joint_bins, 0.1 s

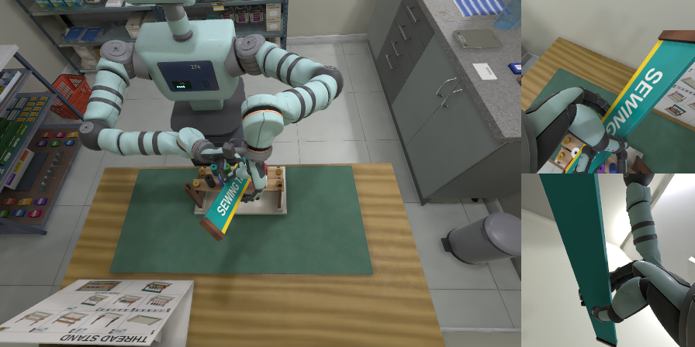R joints 85 22 -74 97 -19 -49 69, 512 192 384, 92 37 -12, -23 76 60, 36, tips 13 15 104, 18 63 105, 4 64 105. L joints 87 66 -52 89 128 -107 147, 545 203 392, 6 -72 -69, -50 -62 60, 48, tips 12 -7 105, 17 -67 105, 3 -68 105. Torso joints 327. Base. Camera 783 292 913, -48 -5 -88, -1 100 -5

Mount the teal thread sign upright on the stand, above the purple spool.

128 128 128 128 128 128 128 97 128 130 128 128 126 128 128 126 128 128 128 128 128 128 128 128 104 128 128 128 128 128 128 128 128 128 128 128 128 128
